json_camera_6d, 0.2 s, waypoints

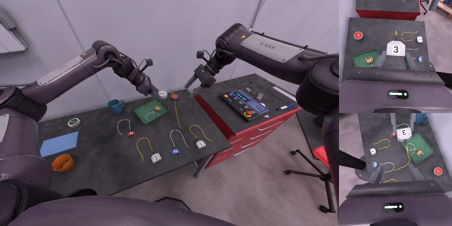R 99 -110 560, -61 60 51, -18 -73 66, 72. L -56 -95 590, 62 42 66, 26 69 -68, 49. Camera 639, 0 -67 -74
{"right": {"position": [0.099, -0.110, 0.560], "rotation": [-0.771, -0.313, -0.555, -0.176, -0.733, 0.657], "gripper": 0.072}, "left": {"position": [-0.056, -0.095, 0.590], "rotation": [0.739, -0.594, -0.319, 0.257, 0.685, -0.681], "gripper": 0.049}}

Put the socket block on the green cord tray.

{"right": {"position": [0.146, -0.112, 0.570], "rotation": [-0.770, -0.314, -0.556, -0.182, -0.727, 0.662], "gripper": 0.072}, "left": {"position": [-0.134, -0.131, 0.632], "rotation": [0.701, -0.676, -0.227, 0.420, 0.648, -0.635], "gripper": 0.040}}
